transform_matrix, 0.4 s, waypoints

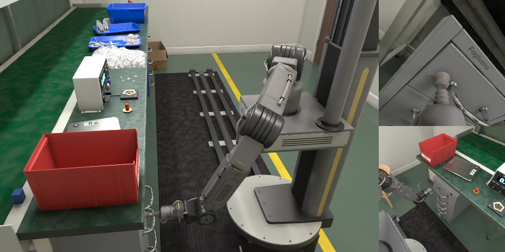R 574 272 55, 100 0 0, 0 -53 85, 0. Base. Camera 505 952 801, -10 -85 -52, -99 11 0
matrix: -0.002 -0.003 1.000 0.574 0.850 -0.526 0.000 0.272 0.526 0.850 0.003 0.055; gripper: 0.000
base: 0.000 0.000 0.000

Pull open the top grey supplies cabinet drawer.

matrix: -0.002 0.000 1.000 0.587 0.851 -0.526 0.002 0.269 0.526 0.851 0.001 0.055
